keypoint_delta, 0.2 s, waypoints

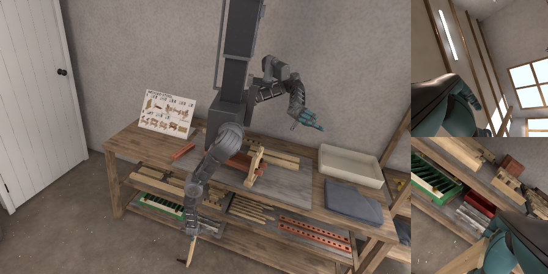R 58 1471 1102, -1 100 -1, 35 1 94, 34, tips 15 14 124, 15 81 125, 6 45 62, -10 43 55. L 501 461 890, 50 0 -87, 77 47 44, 22, tips 16 -21 124, 15 -72 125, 7 -43 74, -10 -40 66. Base. Camera 1811, 5 52 85, 100 -9 0

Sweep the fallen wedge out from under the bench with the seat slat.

R500499500504500514494500486t502521496i502479497 L500500501 B469504500
